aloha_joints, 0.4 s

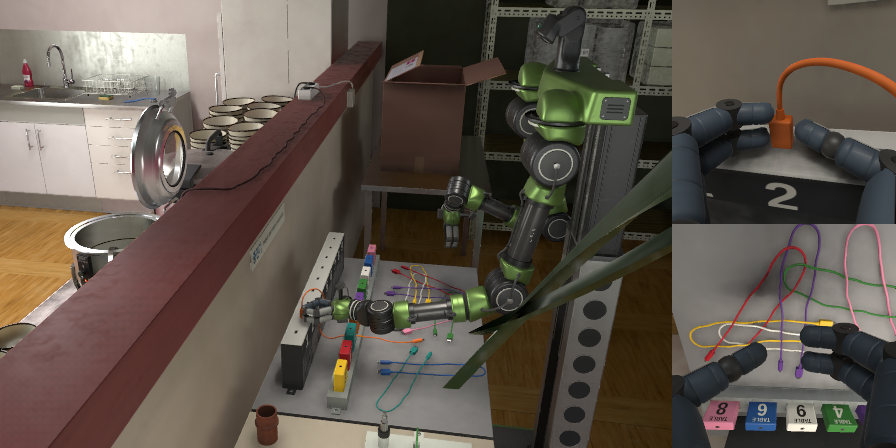R joints -7 -26 141 -41 -107 -107, 291 -259 187, 0 2 -100, -17 98 2, 25, tips 0 -22 130, 12 20 130, -12 20 130. L joints 6 4 76 92 -35 -13, 706 236 173, 98 18 -3, 17 -97 -15, 16, tips 0 17 128, 12 -16 130, -12 -18 131. Torso joints 716. Base. Camera 360 1747 1097, 15 -91 -39, -99 -17 1
[0.111, 0.069, 1.332, 1.603, -0.617, -0.227, 0.13, 0.000, 0.017, 0.128, 0.012, -0.016, 0.130, -0.012, -0.018, 0.131, -0.131, -0.454, 2.454, -0.711, -1.868, -1.876, 0.20, 0.000, -0.022, 0.130, 0.012, 0.020, 0.130, -0.012, 0.020, 0.130, 0.716, 0.000, 0.000, 0.000]

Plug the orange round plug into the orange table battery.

[0.285, 0.008, 1.677, 0.974, -1.087, 0.290, 0.21, 0.000, 0.023, 0.130, 0.012, -0.021, 0.131, -0.012, -0.020, 0.131, -0.131, -0.453, 2.452, -0.711, -1.868, -1.875, 0.20, 0.000, -0.022, 0.130, 0.012, 0.021, 0.131, -0.012, 0.021, 0.131, 0.717, 0.000, 0.000, 0.000]
